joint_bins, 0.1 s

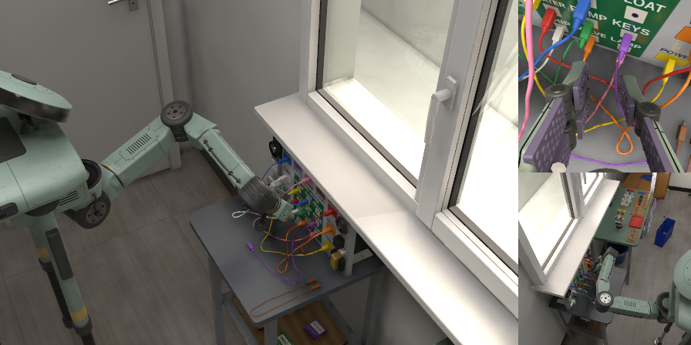R joints -17 106 90 107 -70 -94 -104, 743 -260 910, 57 14 -81, 25 -97 0, 28. Torso joints 611. Base. Camera -63 -1390 2361, 39 63 -68, 84 -54 -1

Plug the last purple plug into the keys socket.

130 127 125 127 120 118 113 60 128 128 128 128
